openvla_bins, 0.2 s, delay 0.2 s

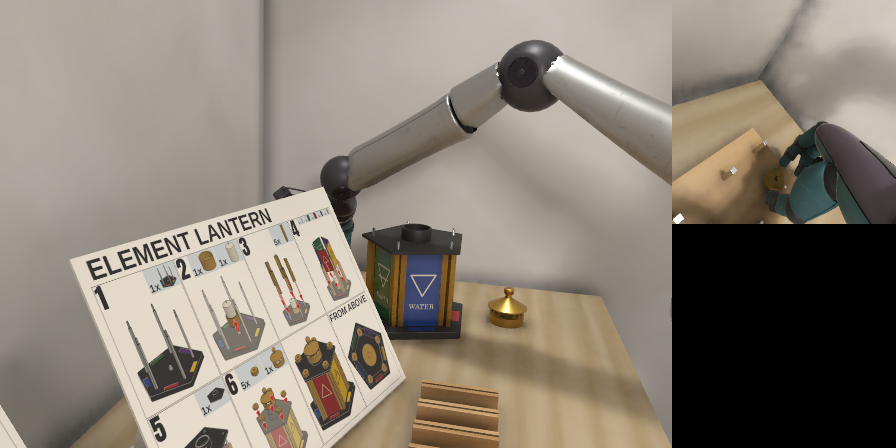R -24 92 1244, -3 97 26, -12 -26 96, 19, tips 15 23 125, 16 70 126, 6 43 74, -10 40 66, -21 39 60. Base. Camera 1255, 3 -96 -26

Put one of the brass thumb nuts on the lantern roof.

128 128 128 128 128 128 37 128 132 128 127 125 128 128 128 128 128 128 128 128 128 128 128 128 128
